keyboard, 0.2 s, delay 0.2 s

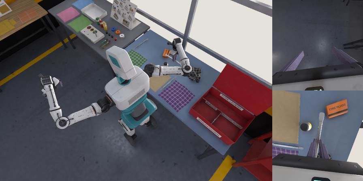R 294 1370 1116, 2 100 1, 72 -2 70, 14. L -753 1109 633, -33 93 19, 50 0 87, 128. Base. Camera 1489, -7 87 48, 100 8 0

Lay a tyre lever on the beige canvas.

R> a34 s26 x13
